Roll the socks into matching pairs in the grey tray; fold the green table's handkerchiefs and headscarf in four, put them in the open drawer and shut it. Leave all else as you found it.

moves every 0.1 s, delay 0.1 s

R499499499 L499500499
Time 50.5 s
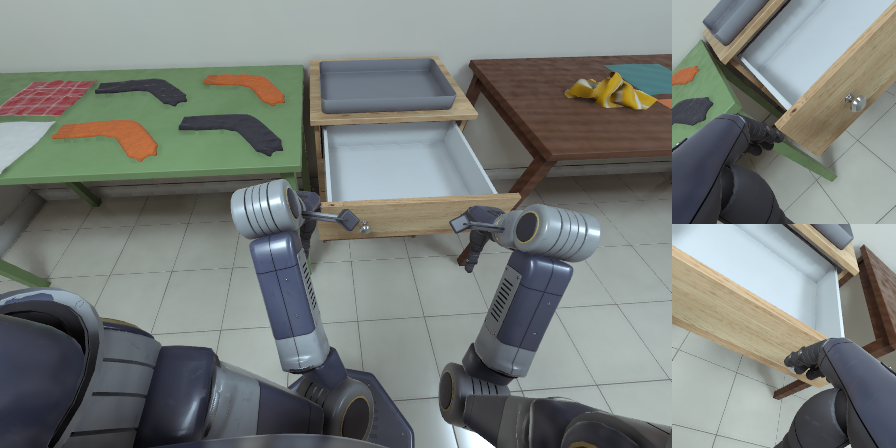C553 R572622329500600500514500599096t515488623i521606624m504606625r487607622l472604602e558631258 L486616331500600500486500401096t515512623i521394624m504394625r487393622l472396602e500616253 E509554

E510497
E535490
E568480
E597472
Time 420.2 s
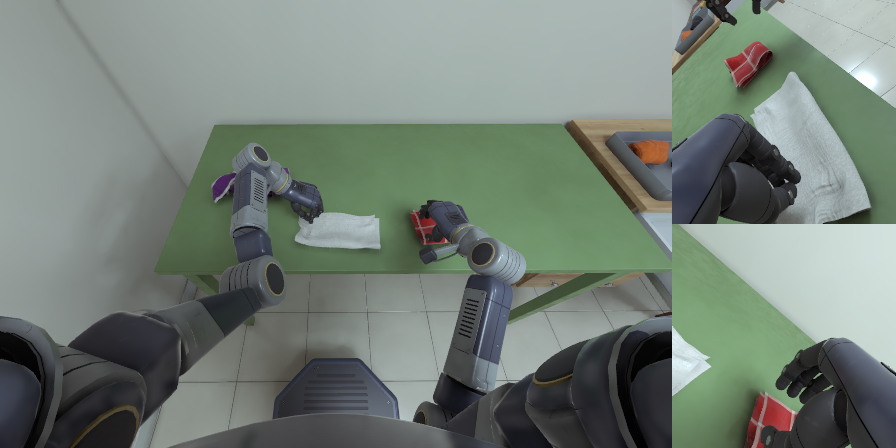C555 R558642346495594534487466593038t515521624i521573625m504573625r488573622l473575609e544632237 L480659362503600500400503505003t514462623i522446627m503443626r487442622l472443610e464614293 E500556

R475504510494508500500 L489500498501500503500t500515500i499484499m501487499r501488499
R474505511493509500500 L490500498501500504500i499492499m501495499r500493499l501492499
R473507511493510500500 L491501499500501504500t501501501i499498499l501494499
R474510511493510500500 L492502499500501504500
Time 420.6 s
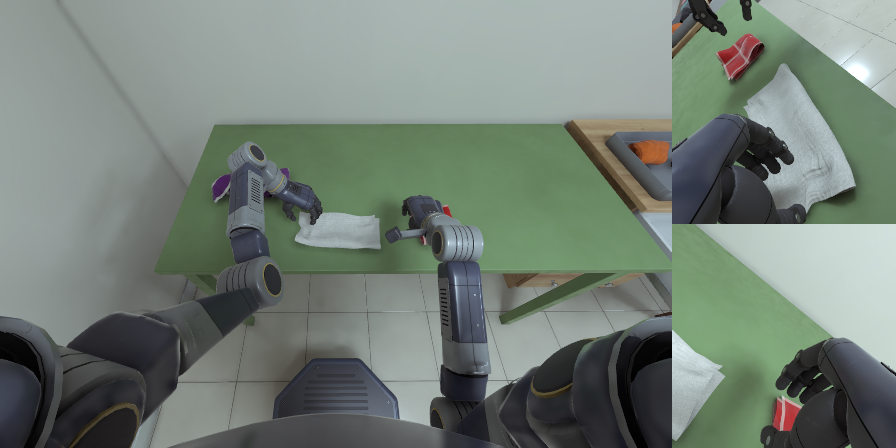C555 R547644351499597525499475597038t515521624i521573625m504573625r488573622l473576609e553633241 L475659362498600500400498505041t514481623i522425627m503426626r488427622l472428610e463614293 E500556

R475511511493510501500 L494503499500500504500i499501499
R475512511493511501500e530492543 L496504499500500504500i499501499m501500499l500499500
R476514510493511501500e522490544 L498506499500500503500t501499500i499501499m501501499
R477515509494511501500 L500508498
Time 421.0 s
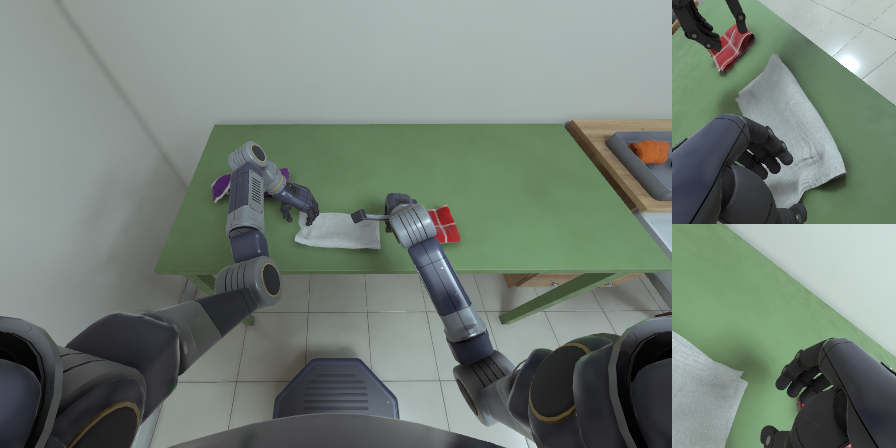C555 R535650355502599514515486598038t515521624i521573625m504573625r488573622l473576609e567631256 L472661362492600500401492506039t514481624i521426626m503426626r487427622l473425609e462614293 E500556

R478518508494511501500 L500510498
R479522507495510502500 L500511499
R483524505496509502500 L500510499
R489524502497508502500 L500508499
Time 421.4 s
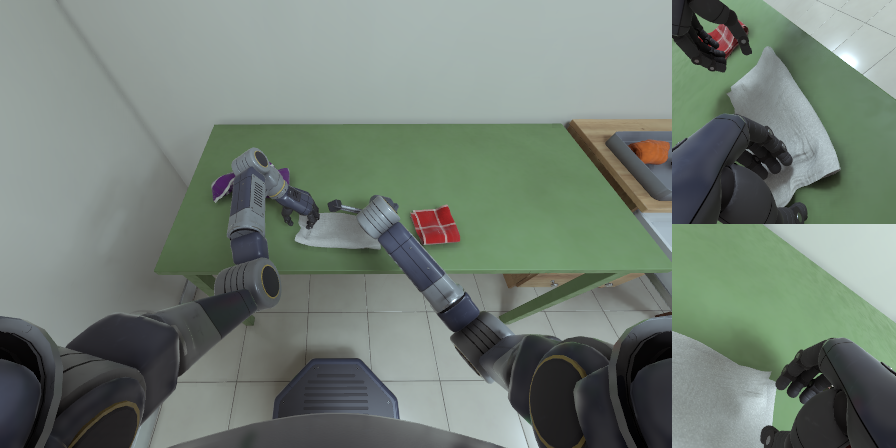C555 R526659359502600505531495595038t515521624i521573625m504573625r488573622l473576609e568627271 L472666362491600500401492506038t515480624i521427625m504427625r487427622l473424609e461615292 E500556

R495523501498505501500 L500507499
R499521500 L500506499
R500514499 L500504499
hold
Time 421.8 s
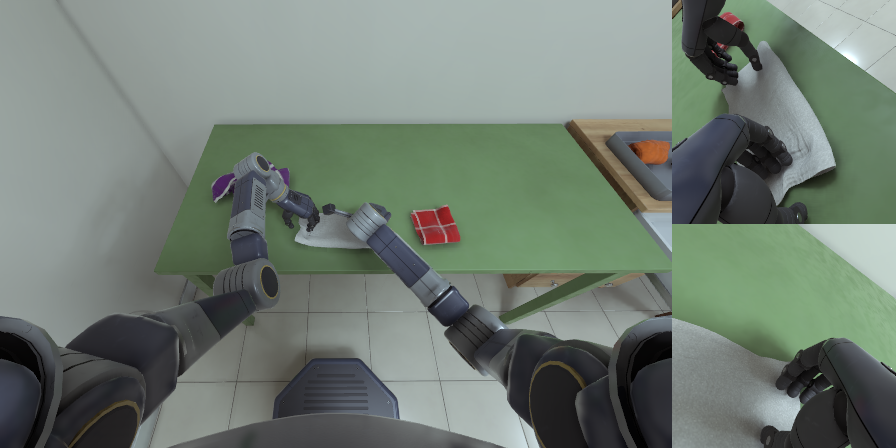C555 R524669359501600502537498593038t515521624i521573625m504573625r488573622l473576609e566627274 L472669362492600500401492506038t515480624i521427625m504427625r487427622l473424609e461615292 E500556

hold
R500501499t500501500r500497500l500497500
Rt500505499i500498500m500499500r500496500l500495500
R500501501500498500500t500509499i500496500m500498500 L500500496501498500500
R501501506500493500500 L501500493501493500500
